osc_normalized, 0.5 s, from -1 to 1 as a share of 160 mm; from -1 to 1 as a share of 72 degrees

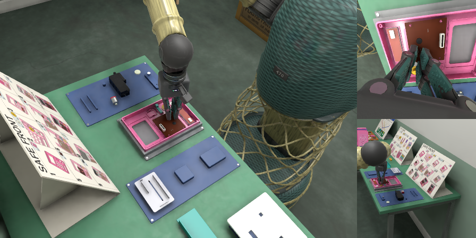R 596 -92 42, -1 1 -100, 91 -42 -1, 9. Camera 1017 394 799, -43 -46 -78, -79 60 8

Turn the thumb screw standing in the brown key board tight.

[0.042, -0.058, 0.004, -0.012, 0.005, -0.814, 0.88]
